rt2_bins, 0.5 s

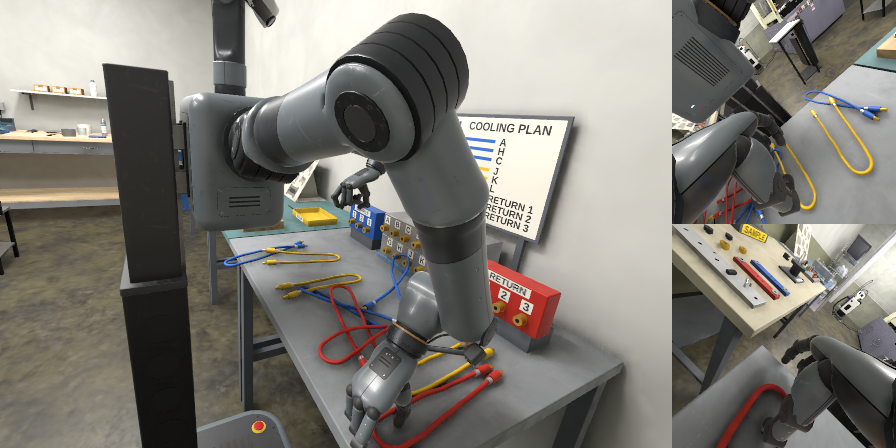R 167 -452 832, 1 -1 -100, -98 -19 -1, 55, tips 17 -2 120, 28 95 122, 6 44 75, -13 40 67. L 416 87 1023, 0 -1 -100, 100 -7 0, 25, tips 17 -17 108, 27 -75 109, 6 -43 75, -13 -40 67. Base. Camera -90 -737 1279, 46 83 -30, 88 -46 8

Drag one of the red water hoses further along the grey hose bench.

0 131 129 137 128 128 128 129 128 136 128 128 125 128 128 128 128 128 128 128 128 128 128 128 128 128 187 128 128 128 128 128 128 128 128 128 128 128 128 128 128 128
